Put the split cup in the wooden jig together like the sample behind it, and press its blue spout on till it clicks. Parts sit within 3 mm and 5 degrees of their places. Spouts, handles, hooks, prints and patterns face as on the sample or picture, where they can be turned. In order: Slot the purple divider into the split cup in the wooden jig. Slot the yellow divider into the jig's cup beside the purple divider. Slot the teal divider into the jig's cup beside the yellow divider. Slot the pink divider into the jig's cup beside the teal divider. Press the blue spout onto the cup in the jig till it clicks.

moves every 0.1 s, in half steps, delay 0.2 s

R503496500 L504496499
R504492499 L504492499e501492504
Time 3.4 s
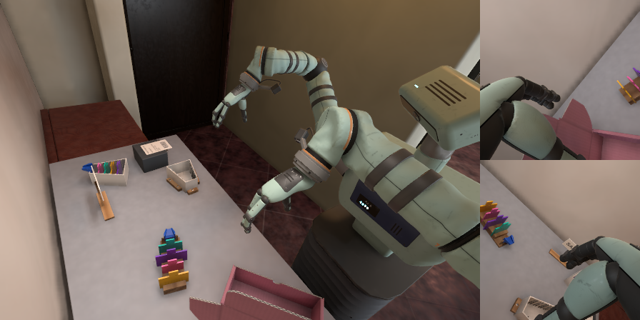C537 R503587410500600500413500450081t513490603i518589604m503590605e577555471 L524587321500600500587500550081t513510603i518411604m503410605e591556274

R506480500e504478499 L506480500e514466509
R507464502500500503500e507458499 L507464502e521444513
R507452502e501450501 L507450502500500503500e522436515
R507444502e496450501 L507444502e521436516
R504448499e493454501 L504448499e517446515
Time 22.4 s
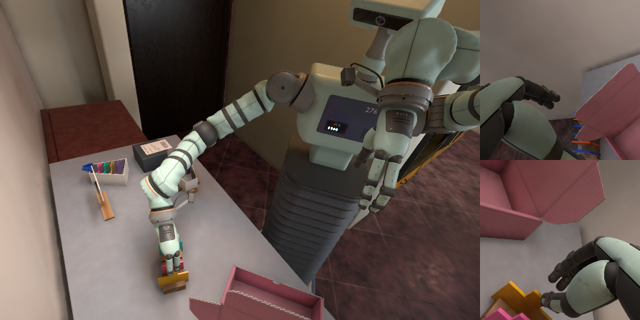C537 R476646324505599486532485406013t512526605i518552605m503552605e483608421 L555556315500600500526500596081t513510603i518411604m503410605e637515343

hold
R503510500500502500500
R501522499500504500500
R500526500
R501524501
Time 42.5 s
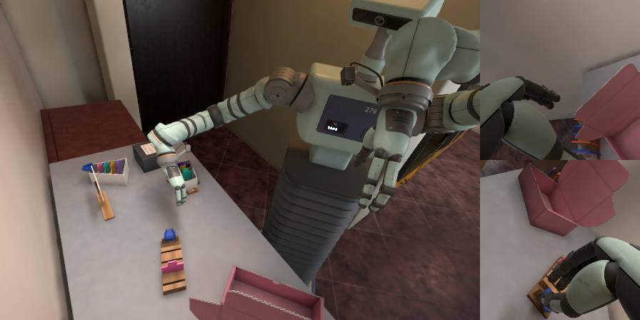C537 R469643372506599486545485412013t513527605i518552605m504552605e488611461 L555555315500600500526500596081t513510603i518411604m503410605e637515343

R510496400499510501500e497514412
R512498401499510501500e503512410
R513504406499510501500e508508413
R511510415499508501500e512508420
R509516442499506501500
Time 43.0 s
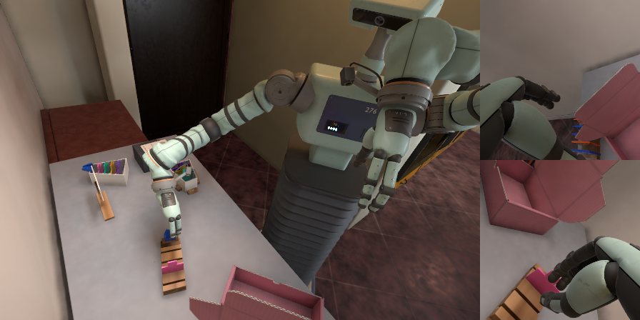C537 R472643345506599486536485408013t513527605i518552605m504552605e485614438 L555555315500600500526500596081t513510603i518411604m503410605e637515343

R507520472500504500500
R503512489
R501502499499502501500
R503498503
hold
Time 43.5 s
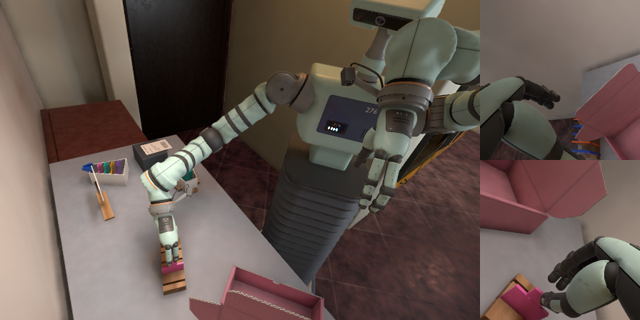C537 R473647331505599486532485406013t513527605i518552605m504552605e488615425 L555555315500600500526500596081t513510603i518411604m503410605e637515343

hold
hold
R503508497500502500500
R503522494
R503526497
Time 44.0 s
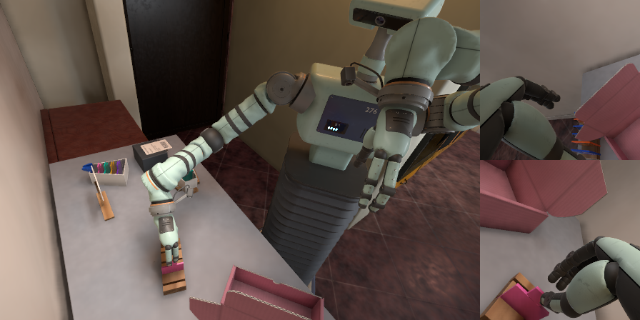C537 R473647331505599485531485406013t513527605i518552605m504552605e488616425 L555555315500600500526500597081t513510603i518411604m503410605e637515343

R504524502
R503512503
hold
hold
hold
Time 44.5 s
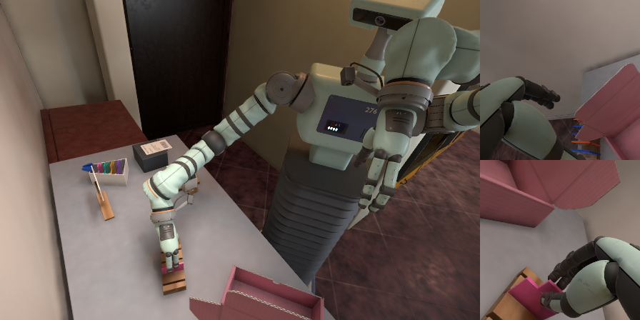C537 R473654330505599485530485406013t513527605i518552605m504552605e490618424 L555555315500600500526500596081t513510603i518411604m503410605e637515343

Rt500505500i500495500m500496500
hold
Rt500505500i500494500m500496500
Rt500505500i500494500m500495500
Rt500505500i500494500
Rt500500499i500498499m500495500
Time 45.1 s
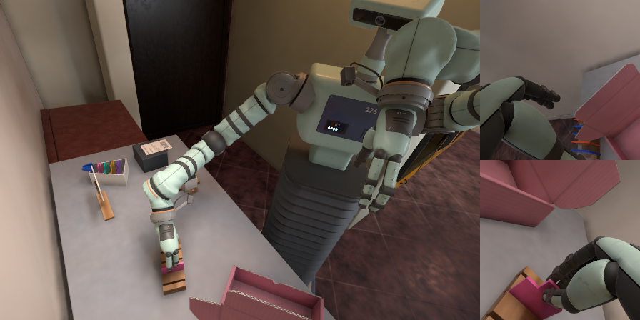C537 R473654330505599485530485406004t513531605i518547606m504548605e490618424 L555555315500600500526500596081t513510603i518411604m503410605e637515343

Rt501508497i499492497m500498499
Rt503524489i498485493m500494496
Rt505537479i498478488m500491494
Rt506540475i497477486m501490494
Rt507541475m501488494
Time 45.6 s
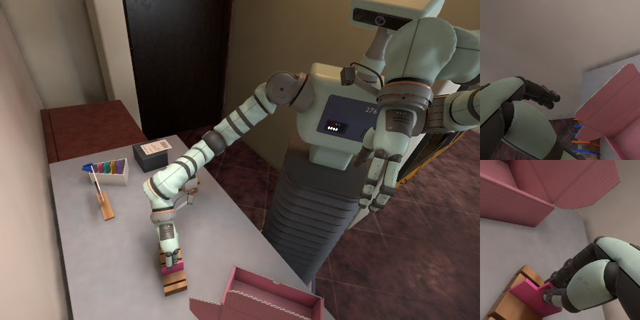C537 R473654330505599485530485406000t512531605i519541605m503544604e490618424 L555555316500600500526500596081t513510603i518411604m503410605e637515343

Rt508539476i497476486
Rm497487493
Rm497486492
hold
R501488501
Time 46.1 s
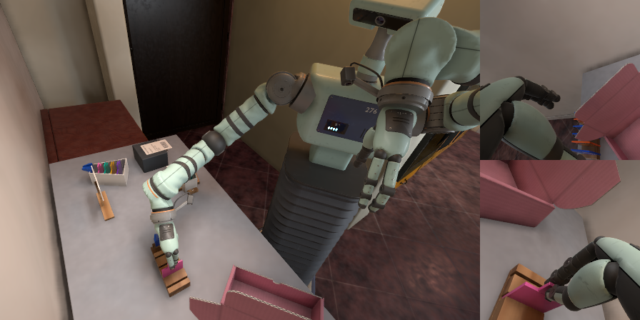C537 R473654330505599485530485406000t511534604i518542605m507546605e490618424 L555555316500600500526500596081t513510603i518411604m503410605e637515343

R503474503
R503454503
R501434501
R502420511500498500500t510538476i497474485m503487493
R500412530500494500500
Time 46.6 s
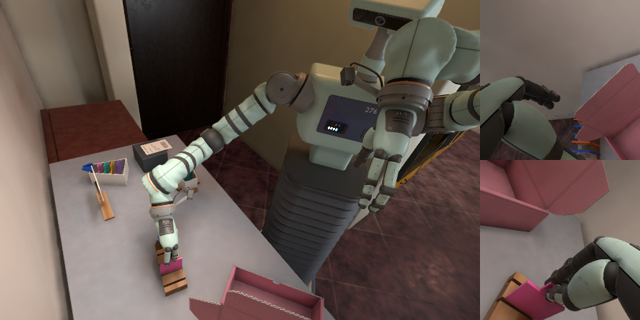C537 R473647330504599485530485406000t510534604i518543606m501545605e489616425 L555555315500600500526500596081t513510603i518411604m503410605e637515343

R500426555500492500500e473474542
R497456582499490499500t509537476m499486491e485486566
R497480599500490497500e495492582
R495492603500490497500e501494586
R494498605500490500500e507494587
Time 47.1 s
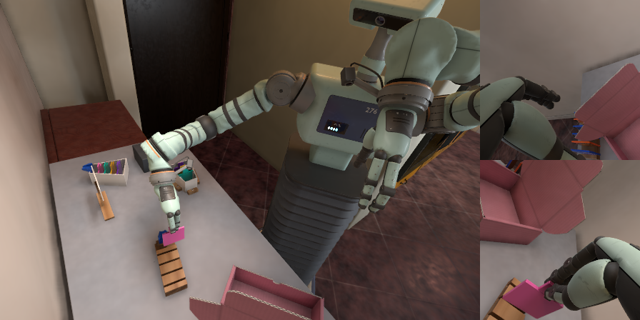C537 R472630344505599485536484408000t512534604i518543606m506545605e482609435 L555555315500600500526500596081t513510603i518411604m503410605e637515343

R495498603500490500500e513492584
R495498603500490500500e517490583
R497498605500490500500e522490579
R495498606501490499500
R495498606500490497500
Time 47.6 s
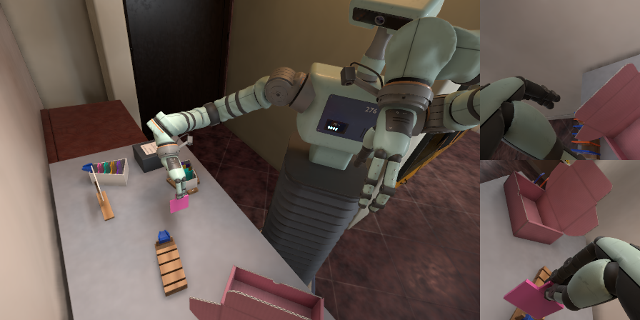C537 R470630372507599485544484412000t512534604i518543606m505545605e484607460 L555555315500600500526500596081t513510603i518411604m503410605e637515343

R495498603499490499500
R494498605500490500500
R494498605501490499500e533482559
R495500603501492499500
R495510597500492500500
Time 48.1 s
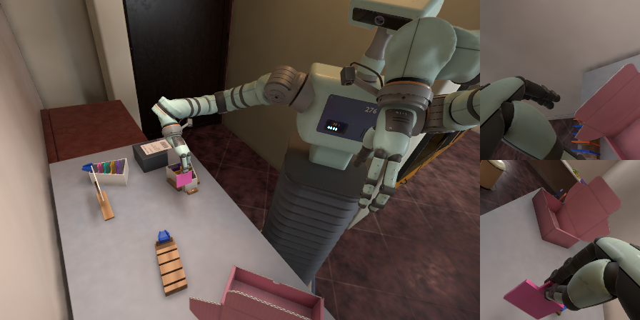C537 R468630401509598485552483416000t512534604i518543606m505545605e492603480 L555555316500600500526500596081t513510603i518411604m503410605e637515343

R496526586500492500500
R498534562500494500500t510537475m499485491
R500536530501496499500
R501526510
R501510501
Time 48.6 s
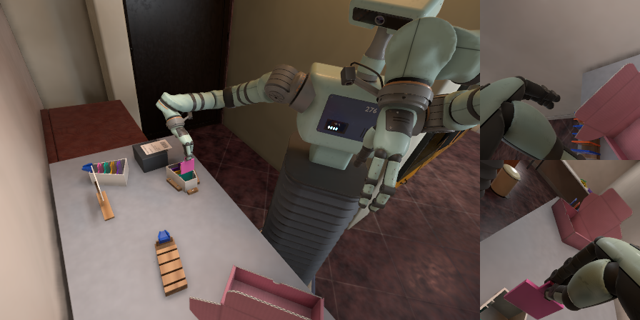C537 R467636422510598485557482420000t512534604i518543606m505545605e501601491 L555555316500600500526500597081t513510603i518411604m503410605e637515343

hold
hold
hold
R503494503501506501500
R503494503503512503500
R503494503503512503500
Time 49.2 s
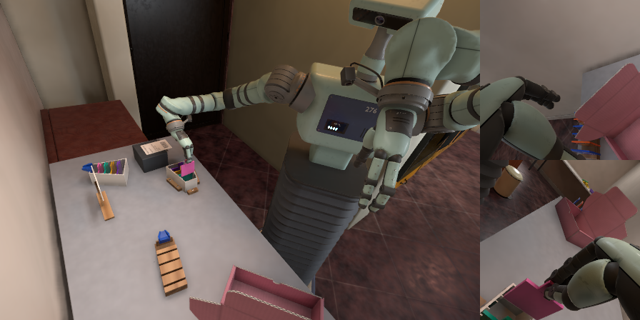C537 R467639422511598486558482420000t513534604i518543606m505545605e502602491 L555555316500600500526500596081t513510603i518411604m503410605e637515343

R503494500503512500500
hold
hold
R501496501
hold
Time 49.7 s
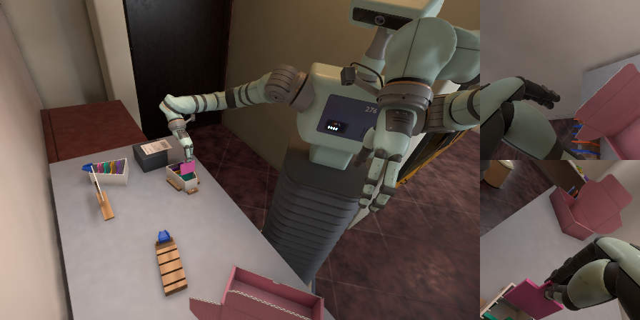C537 R467638422509599487550485415000t513534604i518543606m505545605e504602493 L555555316500600500526500597081t513510603i518411604m503410605e637515343

R504500502
R504506502500502500500
R503508500
R501510501
R501518501501500501500e505518490
R501528501
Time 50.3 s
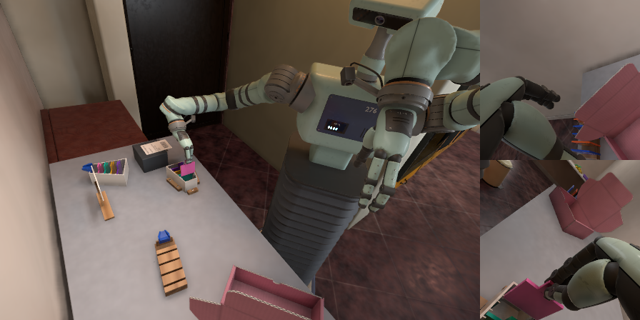C537 R467640422509599487549485414000t513534604i518543606m505545605e505603492 L555555316500600500526500596081t513510603i518411604m503410605e637515343

R503538500
R503548500t510537476
R501546501
R501536501
R503526503
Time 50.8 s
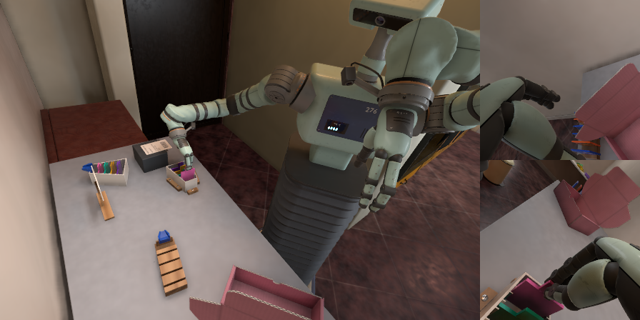C537 R467649422508599488549485414000t513534604i518543606m505545605e507609489 L555555316500600500526500596081t513510603i518411604m503410605e637515343

R501520501
R501512501
hold
R501506501
R501500501
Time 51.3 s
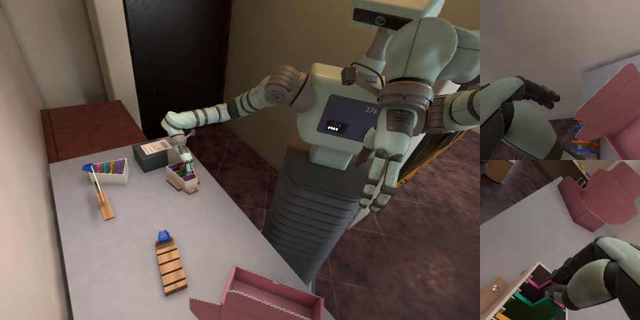C537 R467655422508599488549485414000t513534604i518543606m505545605e508612487 L555555316500600500526500596081t513510603i518411604m503410605e637515343

R501496501
hold
hold
hold
hold
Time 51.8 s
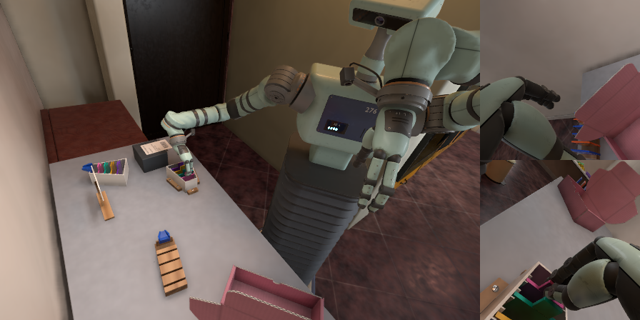C537 R467655422508599488549485414000t513534604i518543606m505545605e508612488 L555556316500600500526500597081t513510603i518411604m503410605e636515343

Rt506521491i498486494m499492496
Rt500501500i500499500m500499500
Rt500499500i500501500m500501500
Rt500499499i500502500m501502499
Rt501499499i499502500m501502499
Rt501498500i499502500m501503500
Rt500493500i500509499m500507500
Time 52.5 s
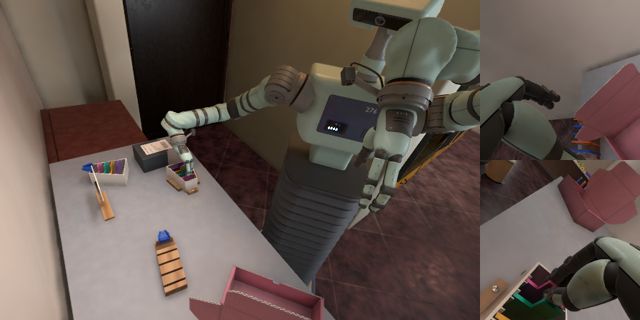C537 R467655422508599488549485414002t512532605i519545606m505547605e508612488 L555555316500600500526500596081t513510603i518411604m503410605e637515343

Rt500492500i500507499m499506500
Rt500492500i500505499m498502500
Rt500491501i499501500
R501490504
R500476506500504500500t500491502i500499500m500499500
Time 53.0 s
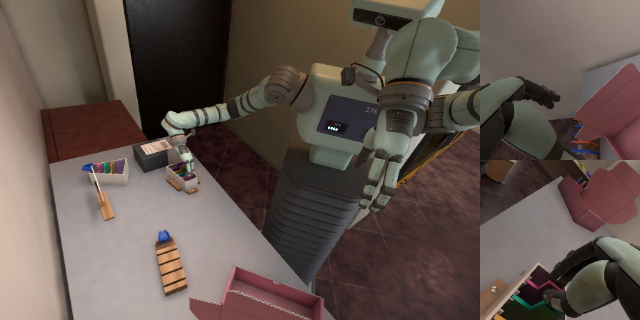C537 R467655422508599488549486414010t513530603i518553605m504554605e508612488 L555555315500600500526500597081t513510603i518411604m503410605e637515343

R500462497500512500500e503492509
R502450482499522501500e508496509
R504452469500530503500t500501500e508500506
R504466461503534503500t500504500e509508497
R503480456503534503500t500505500e510516490
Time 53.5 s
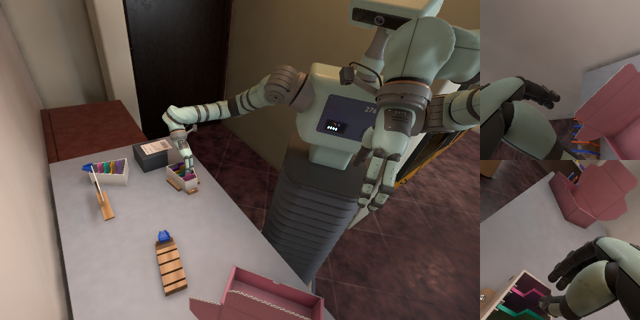C537 R467648420506599488541486410018t513522605i518552605m504552605e509610490 L555555316500600500526500596081t513510603i518411604m503410605e637515343

R501488455501534501500e509520486
R501492455501534501500
R500494453501536504500
R502496452501536504500
R503496453501534501500
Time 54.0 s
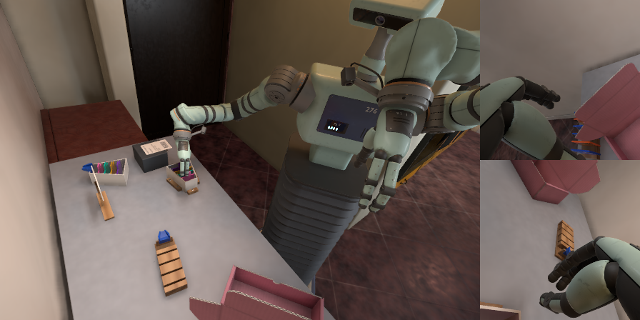C537 R467643408501599489510489401013t513526605i518552605m504552605e511614487 L555555315500600500526500597081t513510603i518411604m503410605e637515343

R503496453501534501500e501528466
R502496452503536503500e500532459
R502496452503536503500e497528456
R502496452504534502500e496526452
R502496452503534500500e498528445
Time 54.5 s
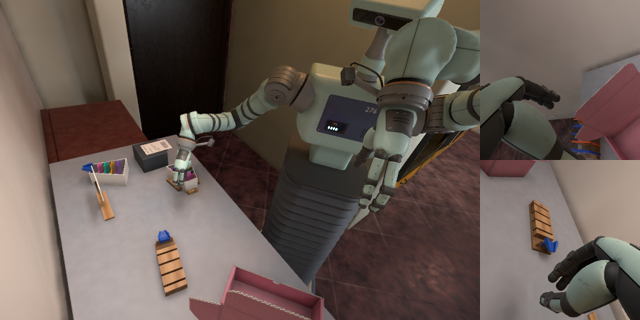C537 R466643395495600493476492403013t513526605i518552605m504552605e511621479 L555555316500600500526500597081t513510603i518411604m503410605e637515343

R502496452501536501500
R502496452504536502500
R502496452503534500500
R500496453503534500500
R501496455503536500500
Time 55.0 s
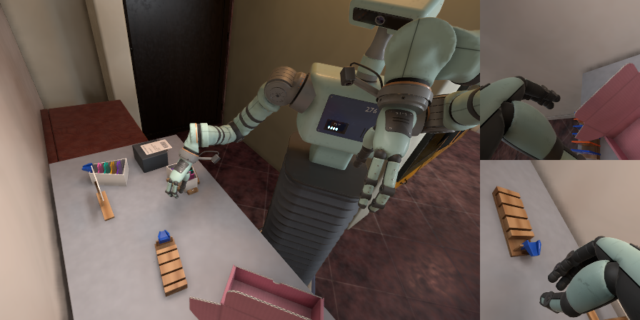C537 R466643381493600498446495416013t513527605i518552605m504552605e510628463 L555555316500600500526500596081t513510603i518411604m503410605e637515343

R501496455503536500500
R502498452503534500500
R502500452503534500500
R501502455503534500500
R500510456504534499500
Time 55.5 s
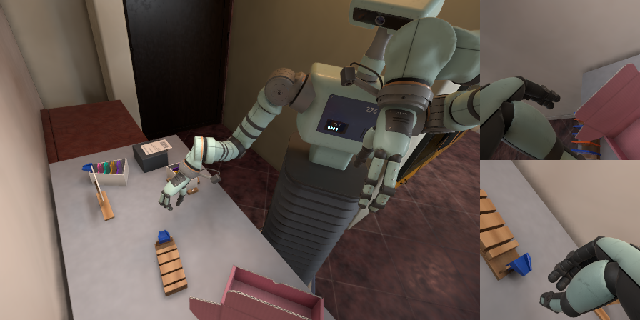C537 R466643368494600503421497439013t513527605i518552605m504552605e512633441 L555555316500600500526500596081t513510603i518411604m503410605e637515343

R500518459504534499500
R502524468503530500500
R502526482500520500500
R502520493500510500500
hold
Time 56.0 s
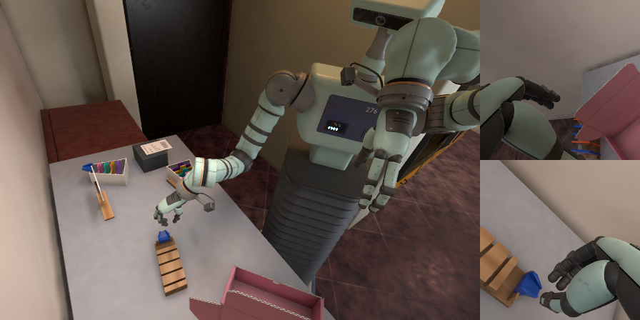C537 R466648356497600508406500467013t513527605i518552605m504552605e517634422 L555555315500600500526500596081t513510603i518411604m503410605e637515343

R503498503
hold
hold
Rt500499500i500502501m500499500
Rt499491501i499511502m500495497
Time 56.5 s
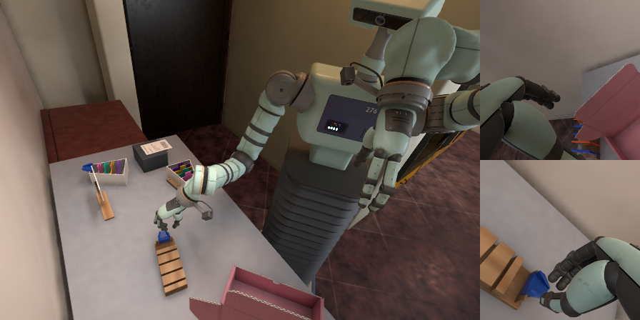C537 R466651355498600508404500472013t513527605i518552605m504552605e518634421 L555555316500600500526500596081t513510603i518411604m503410605e637515343

Rt499478502i497524502m501485480
Rt500469500i496531499m501484465
Rt501471497i496526496m502491465
Rm501499477
hold
Rm500501496
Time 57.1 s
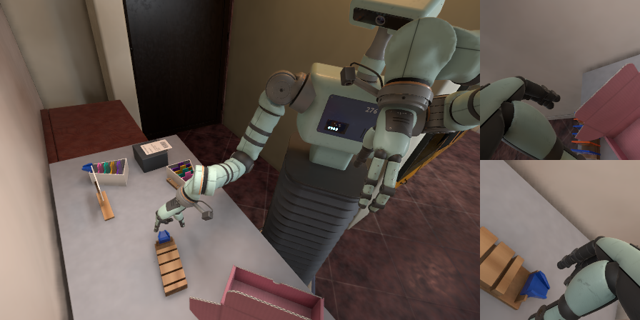C537 R466651355498600508404500471047t513499606i514583606m505535573e518634421 L555555316500600500526500596081t513510603i518411604m503410605e637515343

hold
Rt500505501i500495501
R496504498500494500500t500511501i500488501
R489514497500488500500t500516501i500484501
R485524495499482501500t500513500i500486500
R480534494499476501500t499511500i499494500
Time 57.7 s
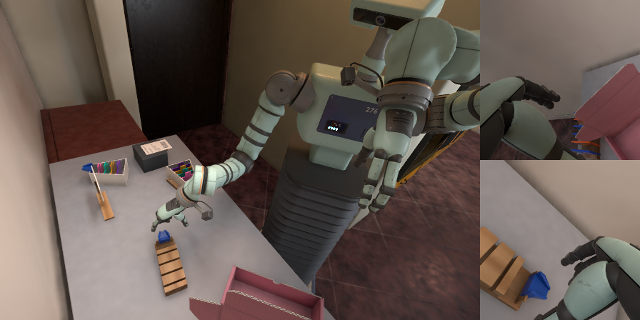C537 R465651355497600508405500470053t513494604i513583605m505537562e517634422 L555555315500600500526500596081t513510603i518411604m503410605e637515343

R484534498500482500500t499506500i499494500e468490527
R496528501t500508500i500492500e482496516
R501516501t500501500i500498500
Rt501507499i501492499
Rt500499500i500502500
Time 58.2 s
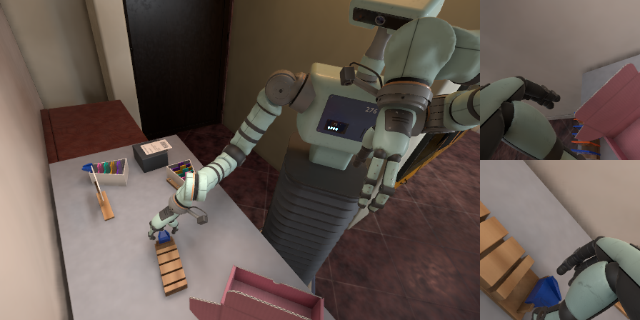C537 R461660354496600508410500456029t512510605i512568605m505537562e510632428 L555555316500600500526500596081t513510603i518411604m503410605e637515343

hold
Rt500501500i500500501
Rt500505500i500495500
Rt500505500i500495500
Rt500505500i500495500
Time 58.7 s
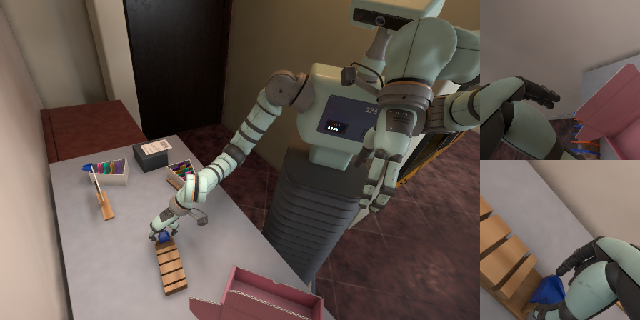C537 R461661354496600508410500456027t513512604i513567605m505537562e510632429 L555555315500600500526500596081t513510603i518411604m503410605e637515343

Rt500504500i500495500
Rt500499500i500499500
Rt500511497i501488497m500500499
Rt502526491i503475491m500500497
Rt504539483i506464483
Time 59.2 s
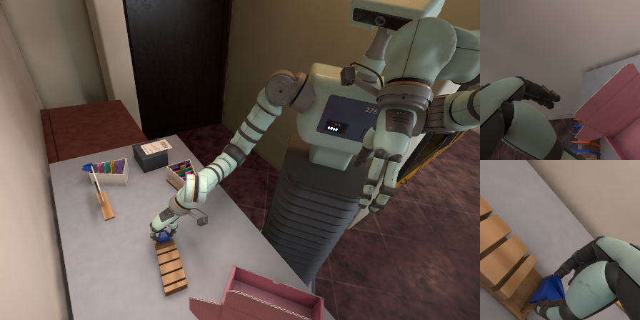C537 R461661354496600508410500456019t513517605i513561606m505537562e510632429 L555555315500600500526500596081t513510603i518411604m503410605e637515343

Rt504537484m500500497
Rt504537483i507464482m500500497
hold
Rm500500497
hold
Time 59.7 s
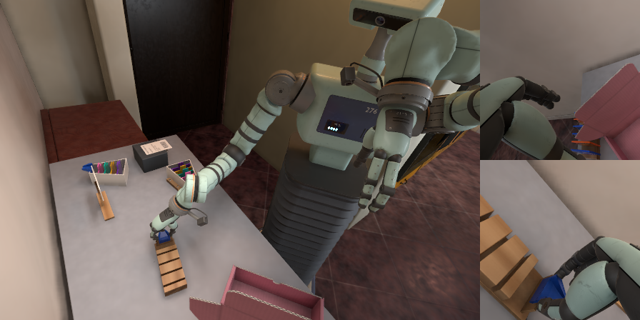C537 R461661354496600508410500456016t513520604i512559605m505537558e510632429 L555555316500600500526500596081t513510603i518411604m503410605e637515343

R504484502
R504468502500502500500m500500498
R501460501500512500500
R503458503500526500500
R504458507501534501500m500501498
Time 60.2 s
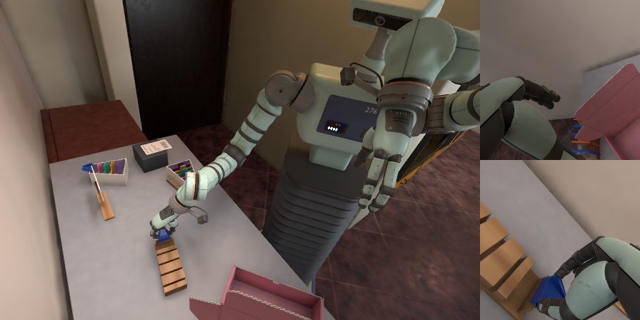C537 R461658354496600508410500457016t512520604i513559605m505537555e511632428 L555555316500600500526500596081t513510603i518411604m503410605e637515343

R504462510501536501500
R504468513501536501500
R504474516501536501500
R505478520501536501500
R506480521500536500500e521496470
